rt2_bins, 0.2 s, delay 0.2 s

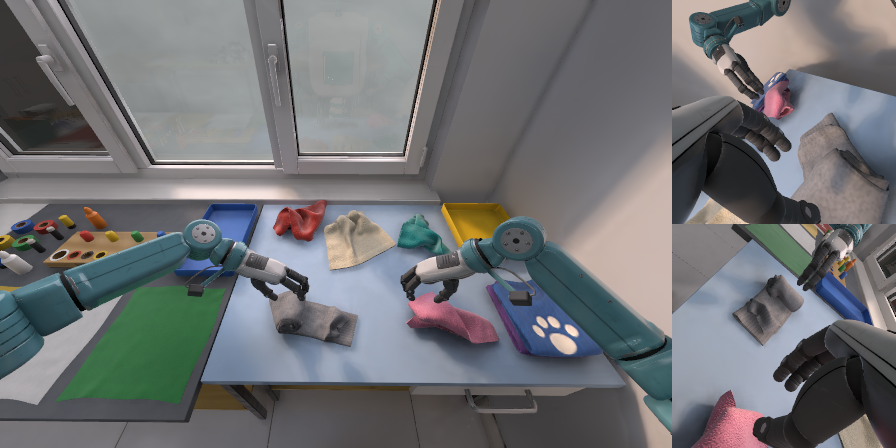R 464 -197 818, 0 0 -100, 21 98 0, 40, tips 15 19 124, 21 74 125, 4 75 126. L 482 115 791, -3 -31 -95, 12 94 -31, 58, tips 15 -11 125, 21 -84 126, 4 -84 125. Base. Head 0 43. Camera 178 0 1302, 73 0 -68, 0 -100 0

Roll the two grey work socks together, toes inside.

0 128 128 128 128 128 128 149 128 128 128 128 128 128 128 128 128 128 128 128 127 128 128 101 128 128 128 128 128 128 128 128 128 128 128 128 128 128
